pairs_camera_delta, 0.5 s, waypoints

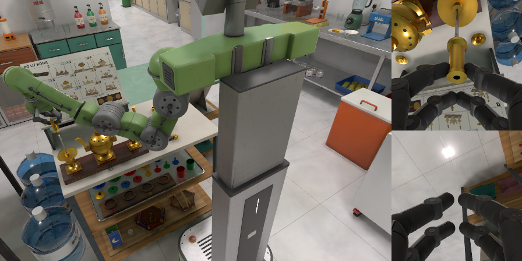R 341 -222 1526, 0 62 78, -99 9 -7, 3, tips 19 -10 146, 18 10 146, -18 10 147, -18 -10 147. L -587 -49 1069, -5 47 88, -98 14 -12, 11, tips 19 13 146, 18 -14 146, -18 -6 145, -18 5 145. Base. Camera 901, -3 -79 -61

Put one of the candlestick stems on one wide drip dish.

R: position x=+0 y=+0 z=+1 grip=+1 thumb thumb_x=+0 thumb_y=+0 thumb_z=+0 index index_x=+0 index_y=+0 index_z=+0 middle middle_x=+0 middle_y=+0 middle_z=+0 ring ring_x=+0 ring_y=+0 ring_z=+0 | L: position x=+1 y=+6 z=+6 rotation rx=-0.2 ry=+0.1 rz=+0.4 grip=-11 thumb thumb_x=+0 thumb_y=-11 thumb_z=-5 index index_x=+0 index_y=+16 index_z=-7 middle middle_x=+0 middle_y=+14 middle_z=-7 ring ring_x=+0 ring_y=-14 ring_z=-7 | base forward=+0 left=+0 turn_left=+0.0
